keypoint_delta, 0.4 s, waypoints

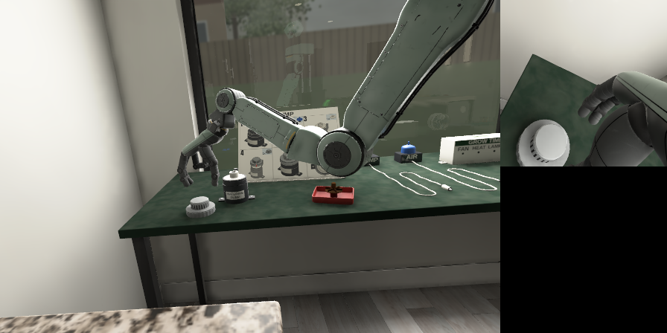R -176 231 777, 0 100 0, -95 0 32, 74, tips 19 9 149, 31 102 150, 8 103 150, -13 49 80. Base. Camera 1104, -2 25 97, 100 9 0

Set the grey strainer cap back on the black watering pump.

R492540477487501504511500497t500507500i500494500m500494500r500501500 B501500500
